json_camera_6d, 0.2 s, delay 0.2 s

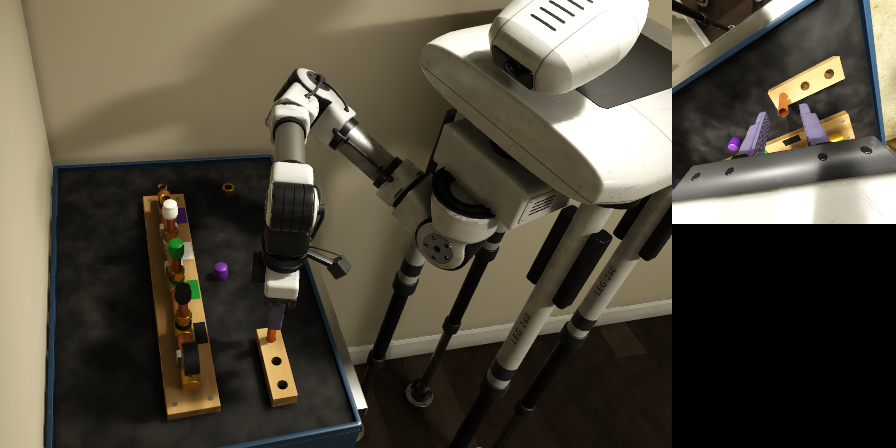R -96 136 1030, -16 71 68, 3 69 -72, 43. Base. Camera 923, 15 -71 -69
{"arm": {"position": [-0.096, 0.136, 1.030], "rotation": [0.987, 0.093, 0.134, 0.032, 0.694, -0.719], "gripper": 0.043}, "base": [0.000, 0.000, 0.000]}

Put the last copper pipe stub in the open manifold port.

{"arm": {"position": [-0.101, 0.155, 1.049], "rotation": [0.987, 0.093, 0.133, 0.031, 0.694, -0.719], "gripper": 0.043}, "base": [0.000, 0.000, 0.000]}
